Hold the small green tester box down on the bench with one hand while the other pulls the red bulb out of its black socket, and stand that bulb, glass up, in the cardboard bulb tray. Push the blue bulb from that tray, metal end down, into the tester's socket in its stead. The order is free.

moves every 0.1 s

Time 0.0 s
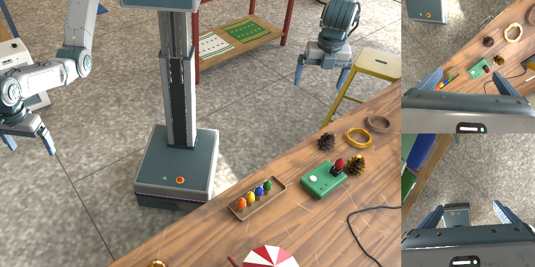C546 R380678401500600500401500514110e391656484 L586649441500600500599500486110e620573523

R499499501500500500460 L500498503500500500460
R502499500499500499460 L501501498497502497460
R508499499498501497460 L502506491492506493460
R515498497497501495500 L504512480484512488500
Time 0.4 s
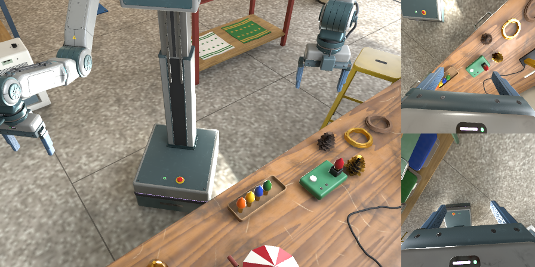C546 R381678400502600499401502515087e392656485 L587650439504600495598495482095e620572523

R520498495496502493460 L505517470477518483460
R526498492495502491460 L506521460471525480470
R532498491494503489460 L505523454468530478500
R538498489494503486464 L503523452467534479500
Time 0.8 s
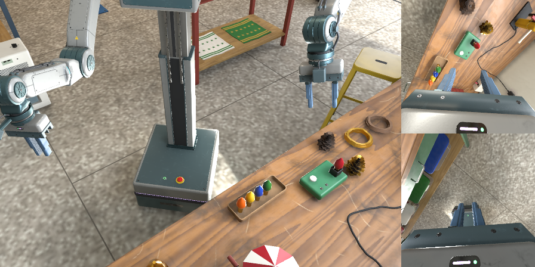C546 R391677398512599493402513517007e394657485 L589658425520590461585464463055e619573521

R542497488493503484500 L501521454468536480500
R544497487493504483500 L500518459471537482500
R544496488493504484500 L500514466474536484500
R541495489493504484500 L499511474479535487500
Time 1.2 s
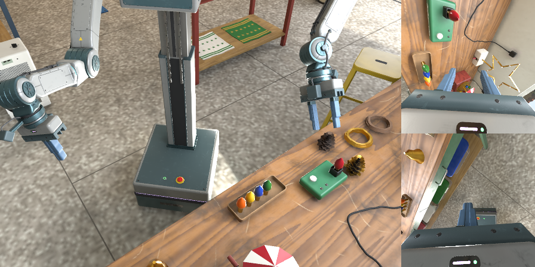C546 R406677393529594485407532519000e398658485 L590665411513567427556434449055e619577518

R537495491494504486500 L499508482484532489500
R533495492495504487500 L500505488488529490500
R528496493496503489500 L500503493491525492500
R520497495497502491500 L500501497495519494500
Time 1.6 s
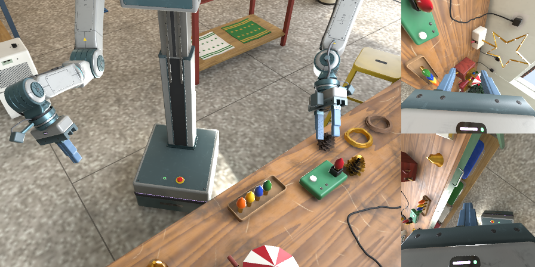C546 R417676390542588478414546521000e401659486 L590667406493556417530422445055e620581518

R514498497497501493500 L500500500498514495500
R510498498498501495500 L501497501499510496500
R509498498498501496500 L500497502499509496500
R509498499498501496500 L501496503499508496500
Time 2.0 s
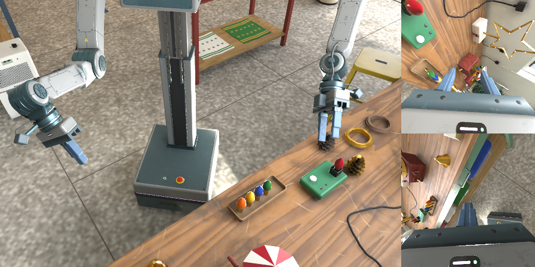C546 R421675389547585476417552521000e403660487 L590668405486555418519420443055e620583519

R509498499498501496500 L501497503499508496500
R509497499499501496500 L501497503499508497500
R509497498499501496500 L500496502499508497500e500500500
R509497498499501496500 L500497502499508496500e499497498
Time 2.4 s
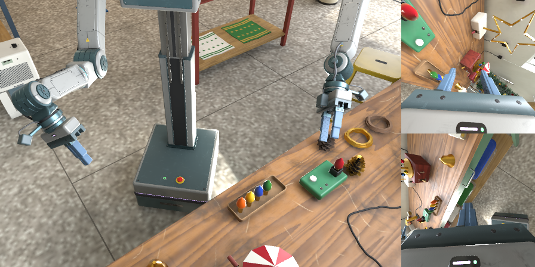C546 R425675388550582474420556521000e404660487 L591668405480555419510419443055e621584521

R510497498498502495500 L502498504500509494500
R512497497498502495500 L502499506502510493500
R514497497498502494500 L503498507502511492500e502506506
R516496497498502493500 L503496507502512492500e501502503
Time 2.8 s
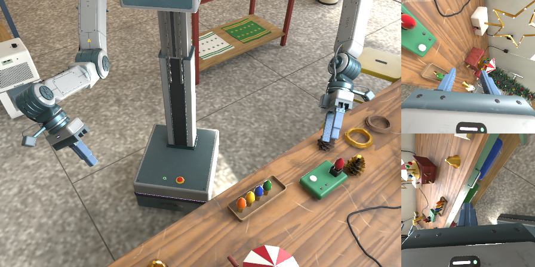C546 R429675386555579471424561522000e405661488 L591669405475558423497420441055e621585521

R516497497498502493500 L503496506502513492500e500499501
R516497497497502493500 L503496506502513492500
R519497496497502492500 L503497507504514489500
R522496495497503490500 L506496509505515485500
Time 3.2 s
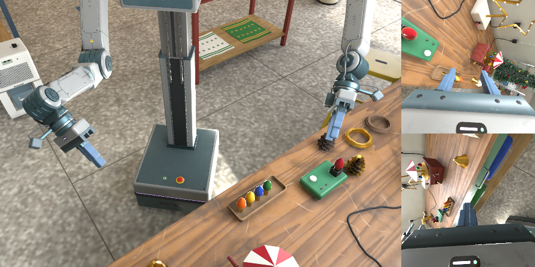C546 R435674385561573468430568521000e407662489 L593668406470564429479423440055e621585522

R526495494497504489500 L508496512507516482500
R527494494497504488500 L510496514508515480500
R528494494496504488500 L512496516508513478500
R526494494497504488500 L512495517508512476500
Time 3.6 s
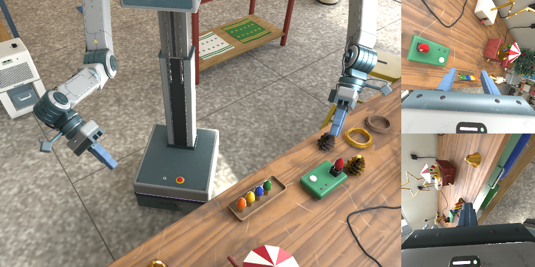C546 R443673383567564463439576522000e411663490 L596668409473575439455435439055e622586523

R526495494497504488500 L514495517508511473500
R527494494497504488500 L517493517509509468500
R527495494497504488500 L519492517509508464500
R525495494497504488500 L519490516508506462500
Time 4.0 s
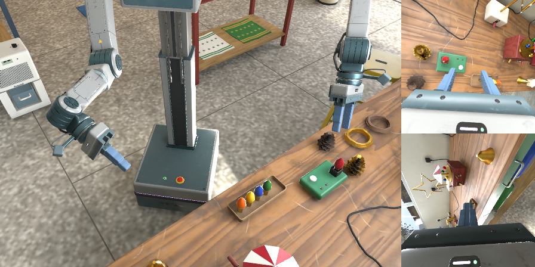C546 R454671380574552458453586522000e415664491 L602667414499587451427466441055e622586524

R522495495498504489500 L518489516507503463500
R518495496498504491500 L515489514504500468500
R514495498499503494500 L511491511502499476500
R509496500499502496500 L506493507501499486500
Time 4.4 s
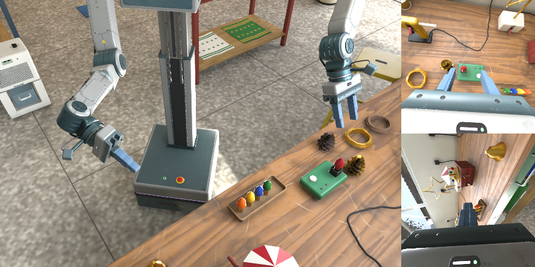C546 R460670378577543454463590522000e419664493 L607664418530585456420497441055e619574518

hold
L501497503
R499499501
hold
hold
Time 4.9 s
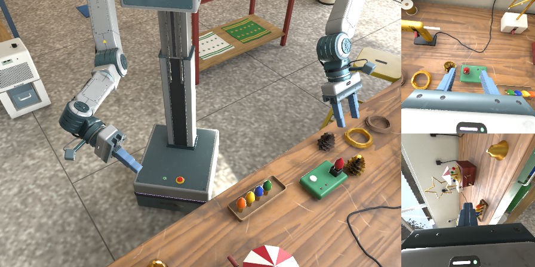C546 R461670378578542453464591522000e420665493 L608664419532584456420500440055e618572516

hold
L499498503
R498497502 L499497504
L499496505
hold
L499497504
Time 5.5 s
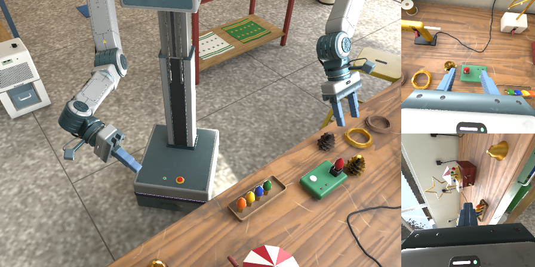C546 R461670378577542453464591522000e419665493 L607663419532584456420500440055e619574518

R499498502 L499498503
hold
hold
hold
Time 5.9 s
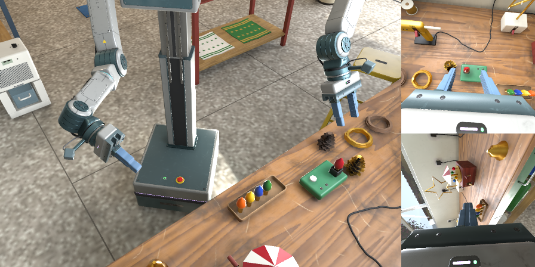C546 R461670378578542453464591522000e419665493 L607663419532584456420500440055e619574518

L502497503
L505496504499499499500
L508495504
L510495505499499498500
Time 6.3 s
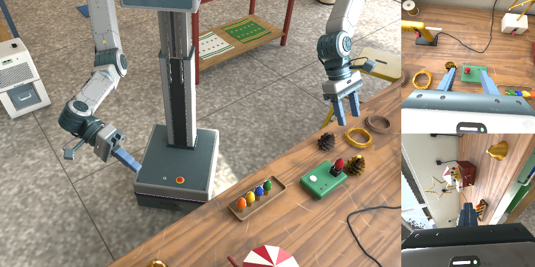C546 R461670378578542453464591522000e419665493 L609663420533584456420500440055e620578520

L510495505499499498500
L508497505e507552521
L503498504e504562519
L498500503
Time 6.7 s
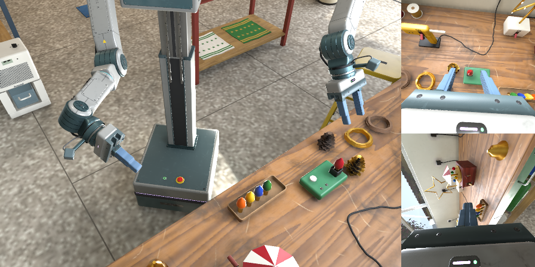C546 R461670378578542453464591522000e419665493 L612662420535583456421501439055e622593527

L493501501500500501500
L490502499501501501500
L489502498
L490501498501501501500
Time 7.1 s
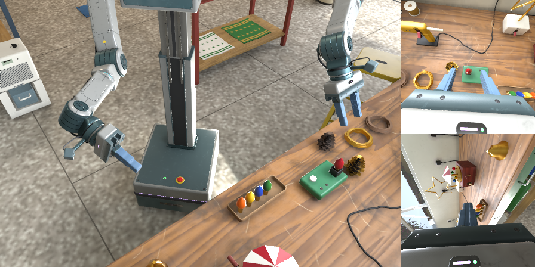C546 R461670378577542453464591522000e419665493 L609663419533584457420500440055e621612529

L493500500
hold
hold
L499498502
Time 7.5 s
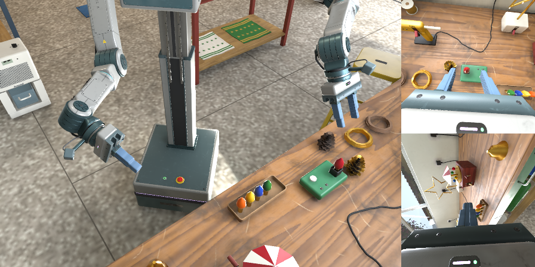C546 R461670378577542453464591522000e419665493 L608664419533584457420500440055e619617528

hold
hold
hold
R499502501e500502498 L500501502e499505500
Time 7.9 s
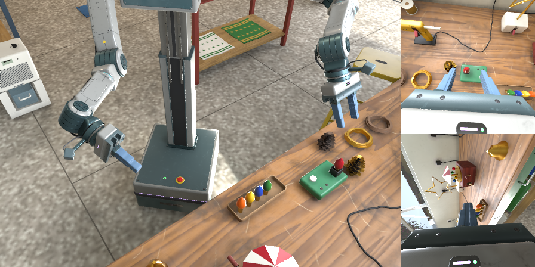C546 R461670378578542453464591522000e419665493 L607664419533584457420500440055e619618528

R499508502e500508498 L500508502e499512500
R499517502e500517499 L500517502e499522500
R499526502e500523499 L499526502e498532500
R499531501e499526499 L499531502e497538500
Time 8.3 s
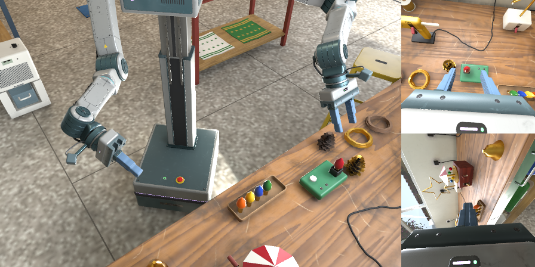C546 R461676378578542453464591522000e419670493 L608671419532584457420500440055e619622528

R499530501e500526499 L499529501e497536500
R499526501e500525498 L499525502e498532500
R499524501e500525498 L499523502e499530499
R499524501e500525498 L499524502e499530499
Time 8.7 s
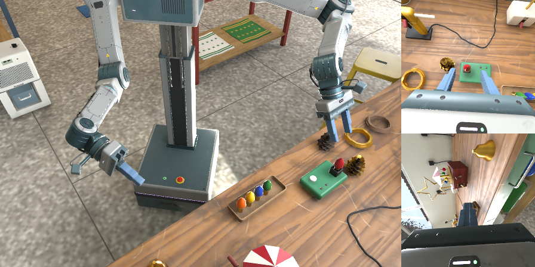C546 R461686378578542453464591522000e419679493 L608680419533584457420500440055e619632529

R499525501e500525498 L499525502e499532500
R500525501e500525498 L500525502e499531500
R500522501e500525498 L500522502e499528499
R499516502e501522498 L500516502e501522499
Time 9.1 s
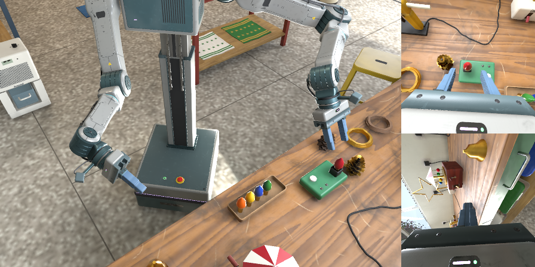C546 R461694378578542453464591522000e419688493 L608688419533584457420500440055e619641529

R499508502
L499501502
hold
hold
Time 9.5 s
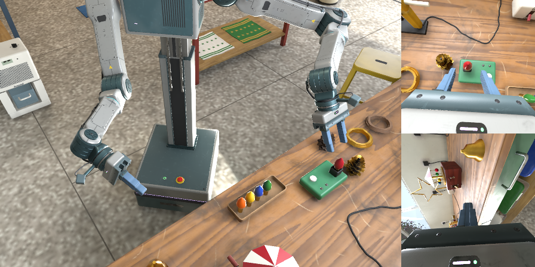C546 R461696378578542453464591522000e419691493 L607691419533584457420500440055e619644528

hold
hold
L502513498498500499500
L504527495496500497500
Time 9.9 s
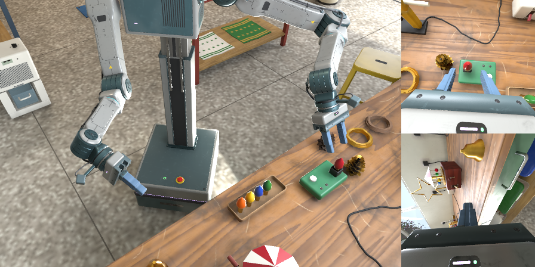C546 R461697378578542453464591522000e419691493 L608693418533584456420500440055e619645528

L506540493495500496500
L507543492495500496500
L507540491496500497500
L507534491497500498500
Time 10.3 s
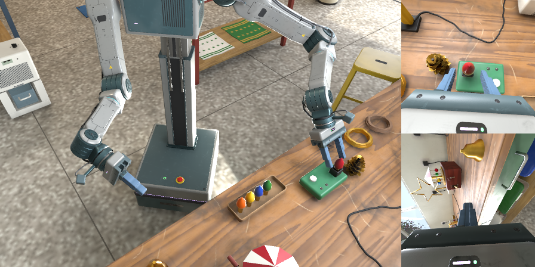C546 R461697378577542453464591522000e419691493 L611707415536580452420500440055e613662530

L506527492
L505521493
L503513496499500499500
hold
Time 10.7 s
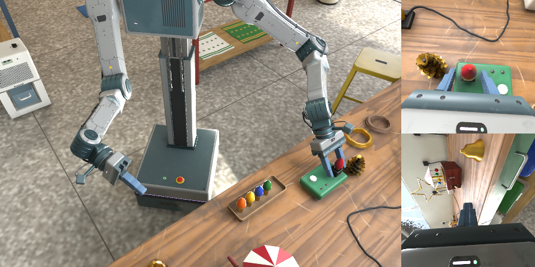C546 R461697378577542453464591522000e419691493 L612715412537579451420500440055e607672529

hold
hold
L500498501500500500493
L500498501
hold
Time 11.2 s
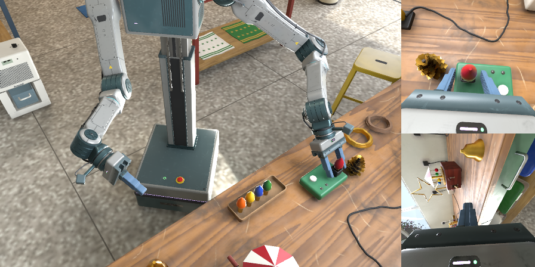C546 R461697378578542453464591522000e419691493 L613715412537579451420500440047e607672529

L499498502500500500493
R499498501 L499498502
L499498502500500500493
hold
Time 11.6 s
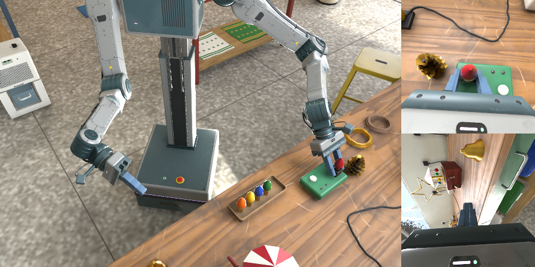C546 R461696378578542453464591522000e419691493 L613715412537579451420500440033e607672529

L499498501500500500493
hold
L500498501500500500493
hold
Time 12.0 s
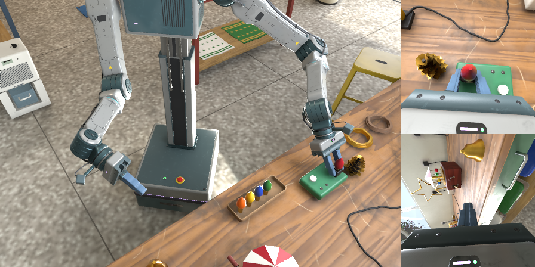C546 R461696378578542453464591522000e419691493 L612715412537579451420500440030e607672529

hold
L500495501
L500480501
L499461501
L498442501499500500500
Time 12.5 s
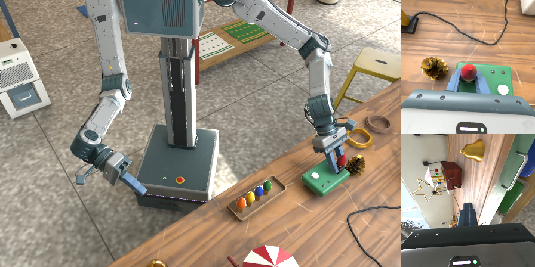C546 R461697378577542453464591522000e419691493 L613708412537579451420500440030e609669528

L494434500499501500500
L482437492499506500500
L467448483500511500500
L452467474500517500500
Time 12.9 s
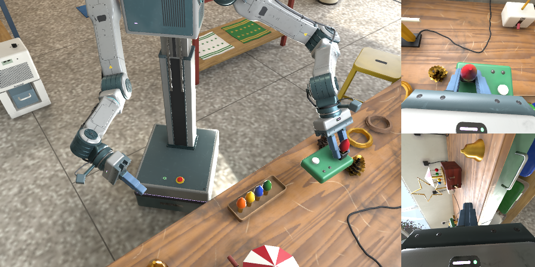C546 R461696379577542453464591522000e419691493 L608690410534579449417500445030e613659524

L442484468499521500500
L437494465499523500500
L435497464499524501500
L434497465499524501500
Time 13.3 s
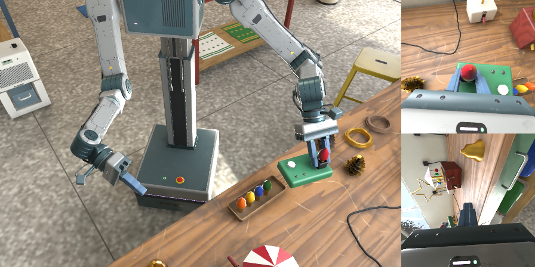C546 R461697378577542453464591522000e419691493 L586687396518579442404500471030e599676512

L433496466499524500500
L434497466499524500500
L434497466499524500500
L434497467500524501500
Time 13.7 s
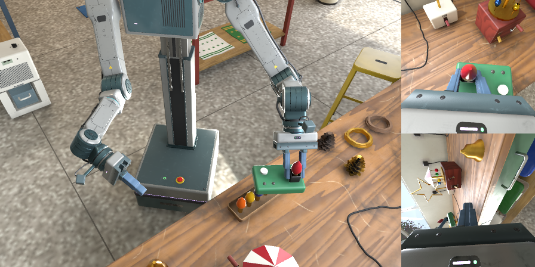C546 R461697378577542453464591522000e419691493 L564687384501579439400501499030e580687497

L434497467500524501500
L434496468499524501500
L435497468499523500500
L435496468499523500500
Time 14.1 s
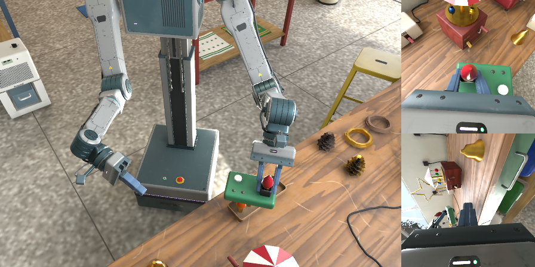C546 R461697378577542453464591522000e420691493 L543687372484579440403500526030e561690484

L435496468500524500500
L434496468500524501500
L434497469500524501500
L435497470499523501500
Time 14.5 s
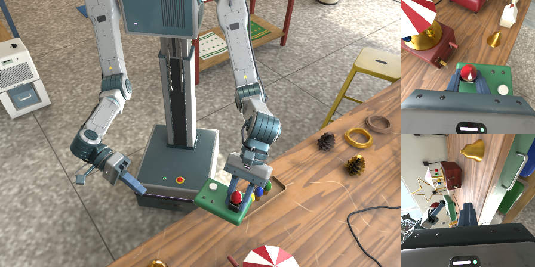C546 R461697378577542453464591522000e420691493 L521687360468579448415500552030e543685472

L436498470499523500500
L439503472500522500500
L445512474500521500500
L460527482500515501500
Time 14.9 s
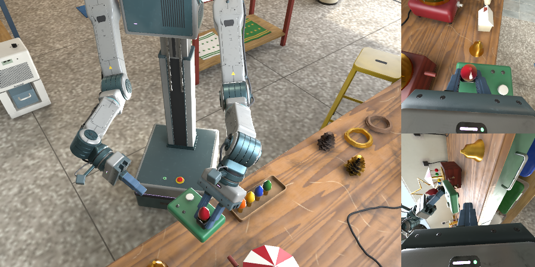C546 R461697378577542453464591522000e420691493 L501690350456579457431500572030e529675461

L476541490500509501500
L491550497
L498552501
R500498502 L501543503
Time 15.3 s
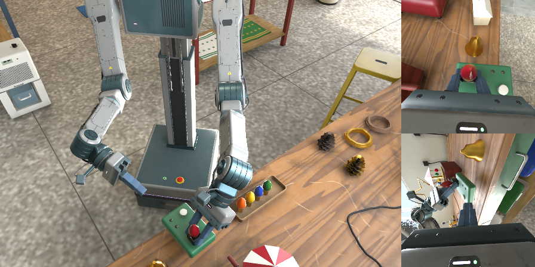C546 R461697378577542453464591522000e420692493 L496706348453578460435500576030e525674460

L501532503
L500520502
L500513502
L500507502500500500500
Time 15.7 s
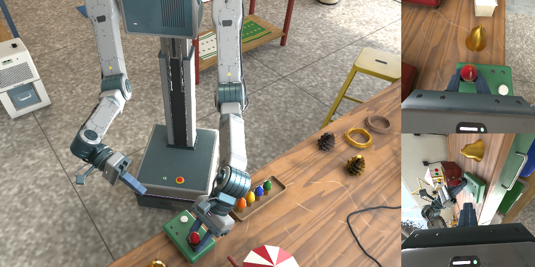C546 R461697378577542453464591522000e420691493 L496714348453579460435500576030e525675461

hold
hold
L500499502
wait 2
L500500502500500500516
hold
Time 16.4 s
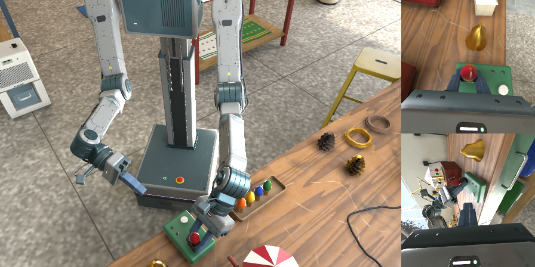C546 R461696378578542453464591522000e420691493 L496715348453579460435500576030e525675461

hold
hold
hold
hold
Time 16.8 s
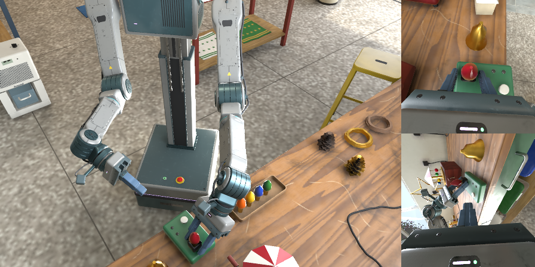C546 R461697378578542453464591522000e420691493 L497715348453579460435500576046e525675461

R506503498 L499493502
R518511490 L499485502499499502500
R530520482 L499479501498498503500
R538526477 L500477500497498503500
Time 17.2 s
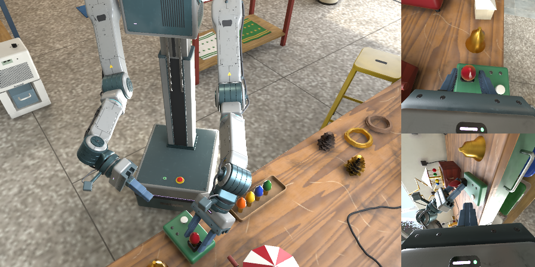C546 R467701374578542453464591522000e422689491 L497711348452577458434500575046e525676462

R540527476 L500482500
R539527477 L499488501499499501500
R531525482500500501500
R521521489
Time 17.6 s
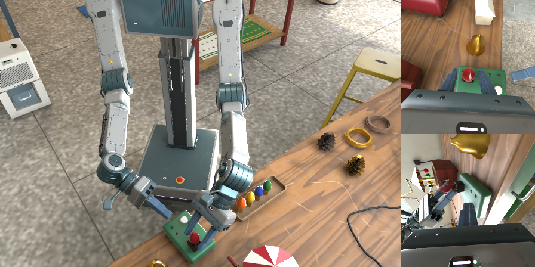C546 R479710367578542454464591522000e425678483 L497708348451576457433500574046e526677462

R510517495
R504514499
R501509501
R500504502
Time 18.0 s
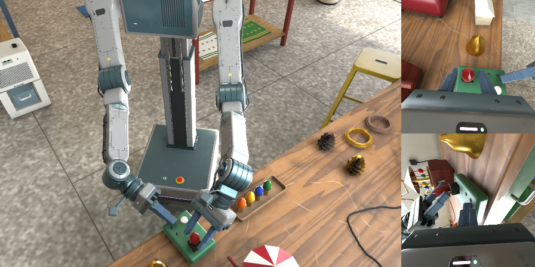C546 R482715365578542453464591522000e425672479 L497708348451576457433500574046e526677462

R500503502500500500500
hold
hold
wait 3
L500500499
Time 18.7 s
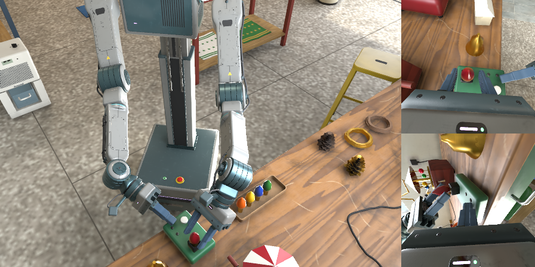C546 R482715365578542453464591521000e424671478 L496707348451576456433500574046e526677462

L500501498
hold
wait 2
L500499500500500500496
hold
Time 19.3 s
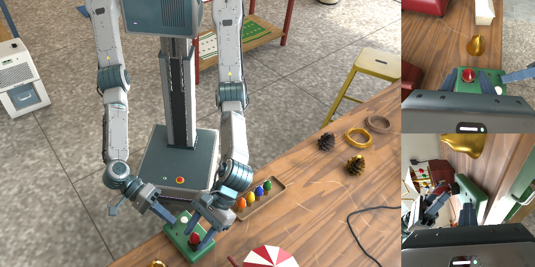C546 R482715365578542453464591521000e424671478 L497708348451576456433500574046e526676462

hold
L499500500500500500496
hold
L499500500500500500496
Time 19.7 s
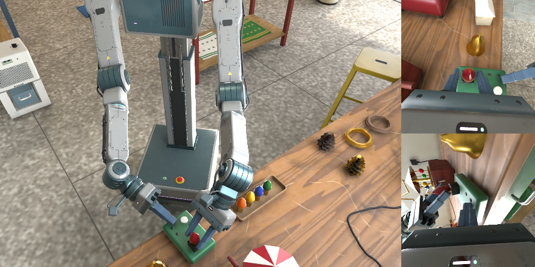C546 R482715365578542453464591521000e424671478 L497708347451576456433500574038e526676461

hold
L500499500500500500496
hold
L500499500500500500496
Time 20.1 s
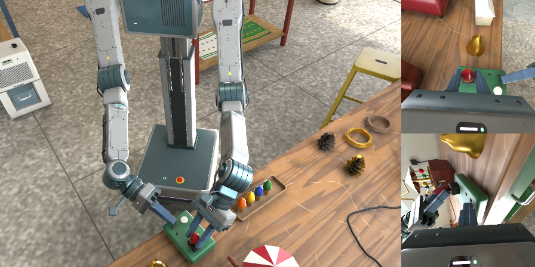C546 R482715365578542453464591521000e424671478 L497708347451576456433500574030e526676461

hold
hold
L500498500
L500492500500500500496
L500485500
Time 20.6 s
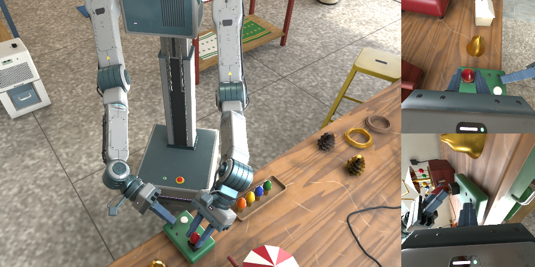C546 R482715365578542453464591521000e424671478 L497706347451576456433500574029e526676461

L500479500
L501476502
L508472508
L518470516500501500500
